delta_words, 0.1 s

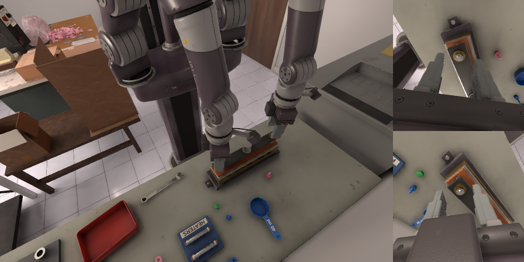R 25 484 288, 0 100 0, 2 0 100, 45. L 224 478 398, -1 100 1, -2 1 -100, 46. Base. Camera 1436, -7 76 65, 100 9 0

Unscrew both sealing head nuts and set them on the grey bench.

R away 1 tipaway 0 close 25 L down 1 away 1 close 26 B500500500
